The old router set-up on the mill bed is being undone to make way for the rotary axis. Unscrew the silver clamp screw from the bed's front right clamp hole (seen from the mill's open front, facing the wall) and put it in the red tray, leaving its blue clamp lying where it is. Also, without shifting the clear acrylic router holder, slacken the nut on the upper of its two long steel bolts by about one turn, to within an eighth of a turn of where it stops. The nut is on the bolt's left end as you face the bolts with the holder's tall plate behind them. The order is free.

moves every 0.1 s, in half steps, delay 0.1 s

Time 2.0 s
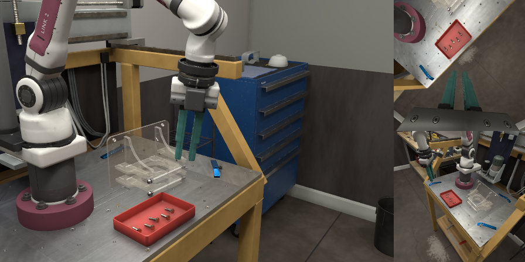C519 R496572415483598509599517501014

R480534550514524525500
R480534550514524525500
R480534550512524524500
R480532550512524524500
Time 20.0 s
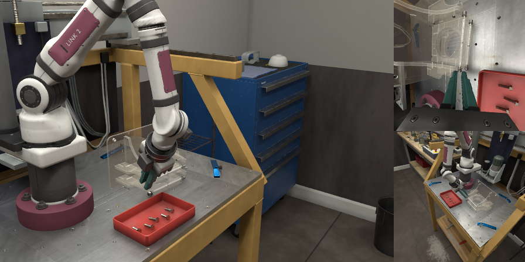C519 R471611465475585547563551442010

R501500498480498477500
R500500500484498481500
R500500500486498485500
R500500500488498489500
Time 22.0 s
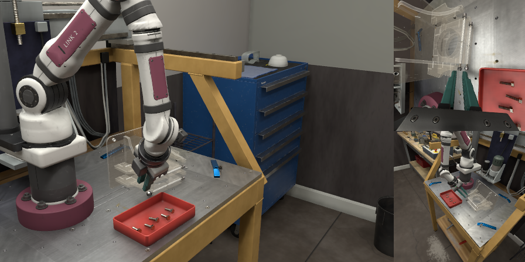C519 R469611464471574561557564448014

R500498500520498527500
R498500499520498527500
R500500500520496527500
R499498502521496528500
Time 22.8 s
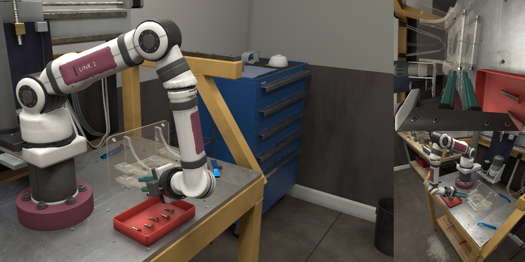C519 R469610464444534576525594477014

R502500504512498517500
R504500505507498508500
R504500505
R503502502
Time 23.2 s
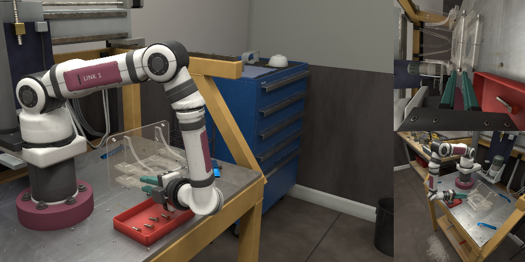C519 R470610465441525576519597483014

R503502502500502500500
hold
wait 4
R500500500500500500496
R499498502500500500486
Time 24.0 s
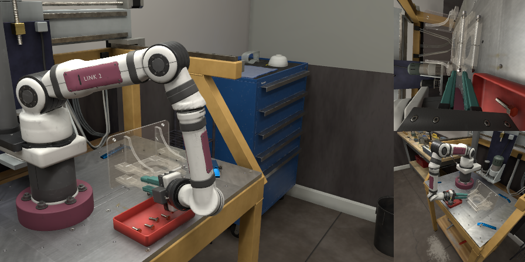C519 R470610465441524577518597483014

hold
hold
hold
R502500501498500499500
R502500501493500492500
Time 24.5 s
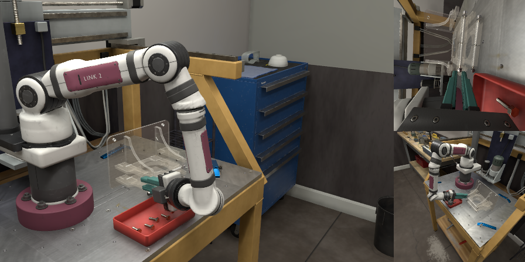C519 R470610465441524577518597483010

R500502500488500486500
R500502500483500480500
R501502498478500476500
R501502498476500475500
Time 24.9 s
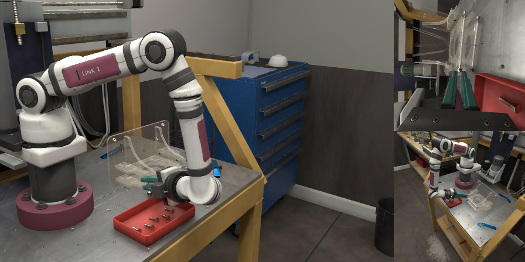C519 R470610465445539574529592473010

R501502498478500473500
R500502497478498473500
R500502497476498475500
R500502497476498475500
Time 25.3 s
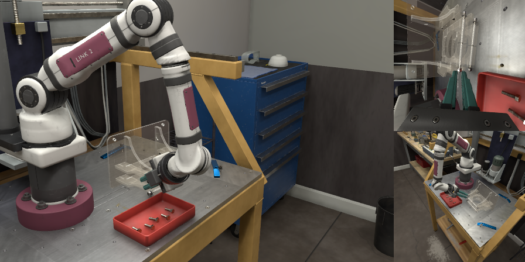C519 R470610465455561565545578458010

R500502497478498473500
R501502498478498473500
R501502498478498473500
R501502498476498475500
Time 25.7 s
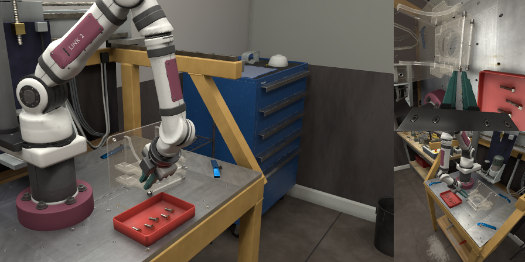C519 R471610465469579553559559445010

R501502498476498475500
R501502498480498477500
R501502498483498482500
R501502498486498485500
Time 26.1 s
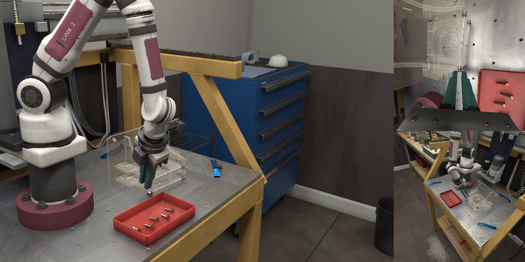C519 R471611464484591538568538437010

R501502498490498487500
hold
hold
R500502500497500500500
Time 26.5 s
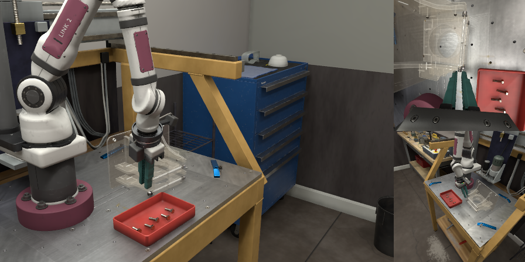C519 R471611464490594533571530436010

hold
hold
R499502502513504500500
R499502502524506498510
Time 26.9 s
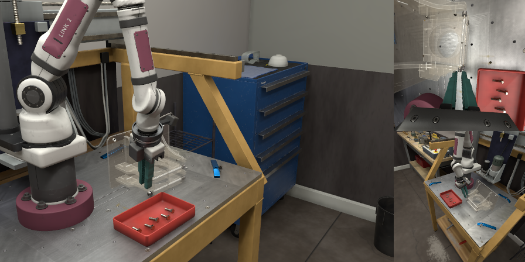C519 R471611464490594533571530436010

R500502500517504498503
R500502500507502500500
R497500498508502506500
R494500495516502512500
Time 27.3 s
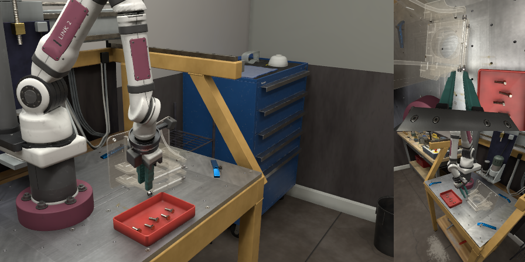C519 R471611464492589544569537438013

R495500496520502520500
R497498500520498527500
R499498502518496529500
R497498500520498530500
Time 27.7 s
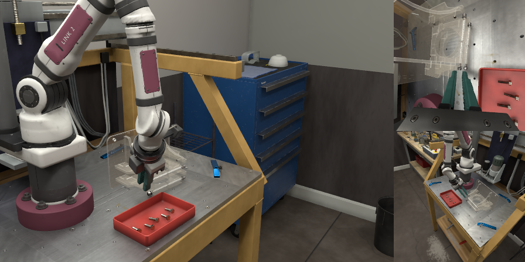C519 R470611464478579557561556445013

R497498500520498530500
R500500500521496528500
R500500500521496528500
R500498500520496527500
